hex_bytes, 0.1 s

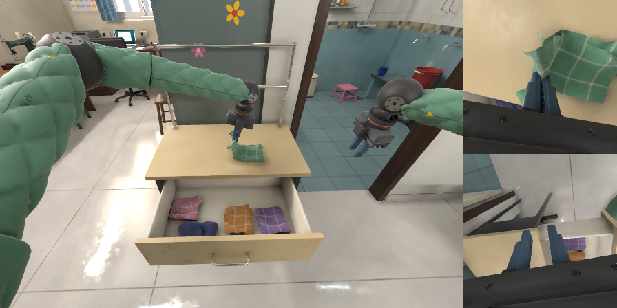R 417 393 495, -1 98 20, 3 20 -98, 25. L 16 473 685, -21 98 2, 97 21 -7, 2. Base. Head 0 39. Camera 1365, 0 64 77, 100 0 0

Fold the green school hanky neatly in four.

800800800800800800C6680583E7F28488037F1FFF800800800800800
